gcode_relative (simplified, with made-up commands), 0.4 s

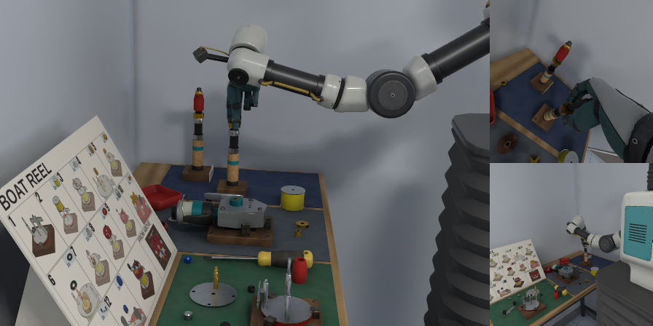R 620 -237 981, 0 0 -100, 25 -97 0, 30, tips 15 24 124, 24 69 125, 6 69 126, -10 41 65, -21 39 57. Base. Camera 368 1145 1334, 15 -94 -31, -98 -17 4

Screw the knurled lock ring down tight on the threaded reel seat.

G91 G1 X-0.2 Y0.0 Z0.0 A-0.2 B-0.1 C45.1 S29.7
M100 (ring) 0.0 -0.2 1.0
M100 (little) -0.6 0.0 1.4
